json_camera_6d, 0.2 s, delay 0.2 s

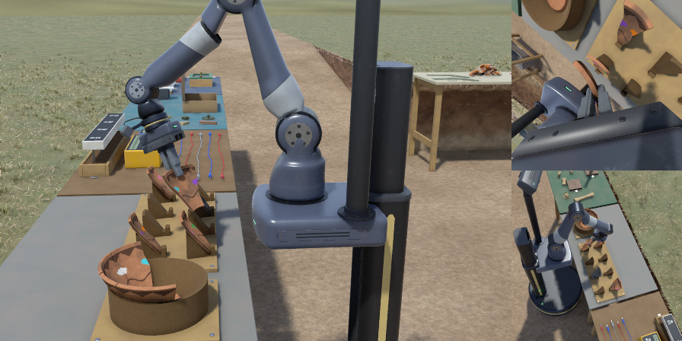R -202 6 1427, 37 93 4, -76 28 59, 9. Base. Camera 623, 0 -96 -29
{"arm": {"position": [-0.202, 0.006, 1.427], "rotation": [-0.533, 0.248, -0.809, -0.760, 0.278, 0.587], "gripper": 0.009}, "base": [0.000, 0.000, 0.000]}

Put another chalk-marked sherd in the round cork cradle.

{"arm": {"position": [-0.202, 0.028, 1.351], "rotation": [-0.830, 0.169, -0.532, -0.498, 0.205, 0.842], "gripper": 0.000}, "base": [0.000, 0.000, 0.000]}
